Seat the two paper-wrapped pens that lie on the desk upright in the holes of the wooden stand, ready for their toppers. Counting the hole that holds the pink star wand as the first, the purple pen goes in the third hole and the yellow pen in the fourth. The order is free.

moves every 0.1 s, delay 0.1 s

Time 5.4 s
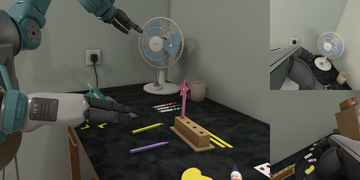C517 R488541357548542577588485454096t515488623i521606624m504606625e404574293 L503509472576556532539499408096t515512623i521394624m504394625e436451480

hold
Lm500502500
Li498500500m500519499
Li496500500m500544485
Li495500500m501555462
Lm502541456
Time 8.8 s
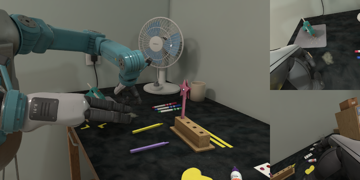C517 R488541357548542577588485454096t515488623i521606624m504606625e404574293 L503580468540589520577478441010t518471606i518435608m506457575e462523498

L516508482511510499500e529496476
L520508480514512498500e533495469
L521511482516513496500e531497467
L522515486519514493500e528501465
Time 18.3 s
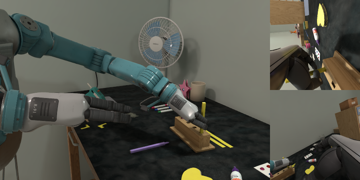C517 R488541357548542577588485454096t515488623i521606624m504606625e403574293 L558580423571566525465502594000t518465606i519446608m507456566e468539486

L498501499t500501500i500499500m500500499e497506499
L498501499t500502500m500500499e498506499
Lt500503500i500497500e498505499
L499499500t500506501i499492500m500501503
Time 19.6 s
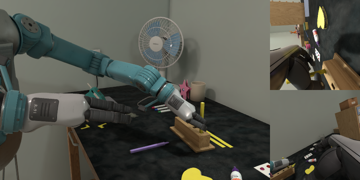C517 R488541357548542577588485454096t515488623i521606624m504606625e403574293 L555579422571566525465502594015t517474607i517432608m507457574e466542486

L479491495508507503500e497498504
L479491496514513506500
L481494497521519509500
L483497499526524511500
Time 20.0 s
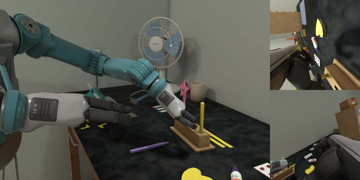C517 R488541357548542577588485454096t515488623i521606624m504606625e403574293 L547576420570566526475489596016t517475606i517432607m507457574e465541488

L484500501530528513500
L485501501531529514500
L486501500531530515500
L486502501531530515500
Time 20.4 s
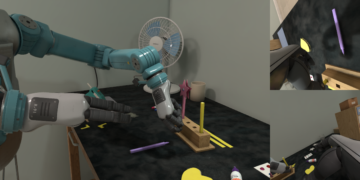C517 R488541357548542577588485454096t515488623i521606624m504606625e404574293 L540575420569567526516449585016t517475606i517432607m507457574e472535484

L485503501531530514500
L485504501531530514500e520491473
L485505501531530514500e519491472
L486506501531530514500e517493472
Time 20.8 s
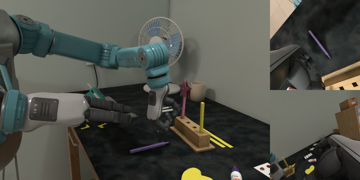C517 R488541357548542577588485454096t515488623i521606624m504606625e403574293 L533576421568569526558428539016t517475606i517432607m507457574e481532474

L485507501531530514500e517488473
L486507501530530514500e517478473
L485508501530531514500e516474472
L485509501529531514500e514474470
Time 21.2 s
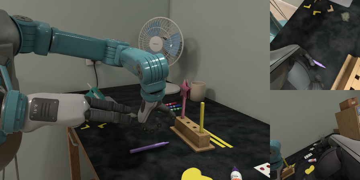C517 R488541357548542577588485454096t515488623i521606624m504606625e404574293 L527579421566570527575439476016t517475606i517432607m507457574e488527463

L486510501529530514500e512475467
L486511501528529514500e510476463
L488514502525526512500e507482465
L491516503520521510500e504495472
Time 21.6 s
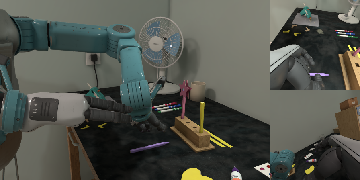C517 R488541357548542577588485454096t515488623i521606624m504606625e403573293 L520583422564571528561475424016t517475606i517432607m507457574e493516449

L495517503513514507500e501505482
L498516502508508504500
L500513501503503502500
L501509501501501501500
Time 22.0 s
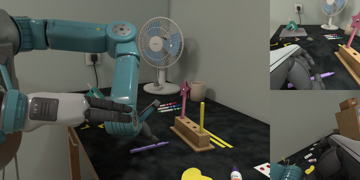C517 R488541357548542577588485454096t515488623i521606624m504606625e403573293 L518590423563572529543499410016t517475606i517432607m507457574e494516440

L501505501
hold
hold
hold
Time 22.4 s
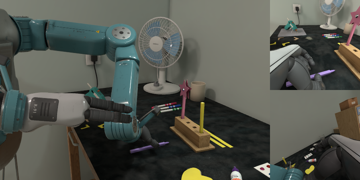C517 R488541357548542577588485454096t515488623i521606624m504606625e403573293 L518593423563572529542500409016t517475606i517432607m507457574e494518439

L500505500499500500500t501495500i501505500
L500509500
L500510500
L500508499t500498500i500505500
L500506499
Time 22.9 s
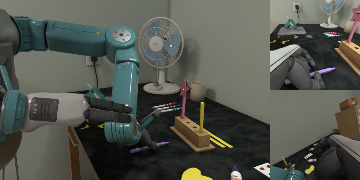C517 R488541357548542577588485454096t515488623i521606624m504606625e403573293 L518596423563572529542500409009t518471606i518436607m507457574e493519439

Lt500498500i500504500
L500502500t500497500i501505500
Lt500497500
Lt500497500i501505500
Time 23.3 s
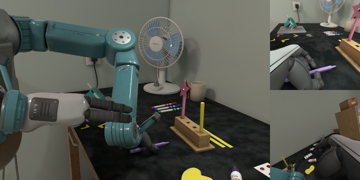C517 R488541357548542577588485454096t515488623i521606624m504606625e403573293 L518597423563572529542500409004t518468606i518441608m507457574e493521438

Lt500497500i500505500
Lt500497500i500505500
Lt500497500i500499500
Lt500499499i500502499
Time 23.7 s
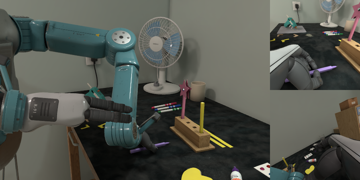C517 R488541357548542577588485454096t515488623i521606624m504606625e403573293 L518597423563572528542500409000t518465607i519446609m507457574e493521438

Lt500497497i501504497m500500498
Li501506497m500500497
L500497500499499499500i501504498m500500497
L501493500498498499500t500499499i500502499m500500497
L502488501495494497500m500500497
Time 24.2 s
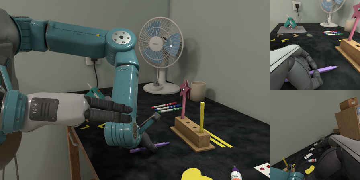C517 R488541357548542577588485454096t515488623i521606624m504606625e403573293 L518597423563572528542499409000t518465606i519446608m507457571e493520438

L504483502491490495500m500500497
L507477502485483492500
L510474503479477490500
L513473504475473488500
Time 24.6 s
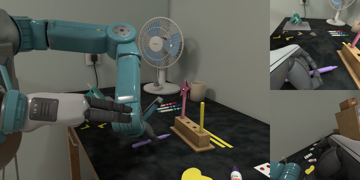C517 R488541357548542577588485454096t515488623i521606624m504606625e403573293 L520590423564572528555483418000t518465606i519446608m507456568e493516445

L515473505472470486500t500498499m500499499
L516474505470468485500i501503498m500499498
L516476504469468485500t500497498i501504497m500499498
L516479504469469486500t500496498i501505497m500500497
